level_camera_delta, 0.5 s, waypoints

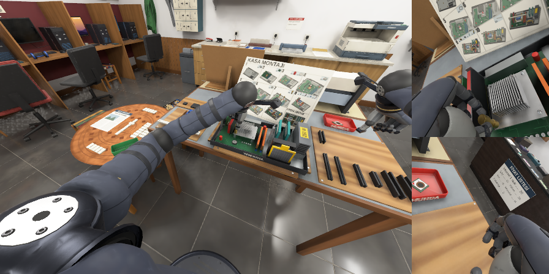R 613 341 393, -1 100 0, 99 0 14, 25, tips 17 19 106, 16 75 108, 6 44 74, -10 40 66, -21 39 60. L 138 371 480, -3 100 3, -18 3 -98, 3, tips 17 -34 124, 16 -60 125, 7 -45 70, -10 -42 62, -21 -40 56. Base. Camera 1261, 0 68 73, 100 0 0

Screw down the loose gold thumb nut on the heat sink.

R500500500500500500501t500500500i500501500m500500500r500500499l500500500 L500499500500500500497t497486497i504515495m500500499l500500500 B500500500
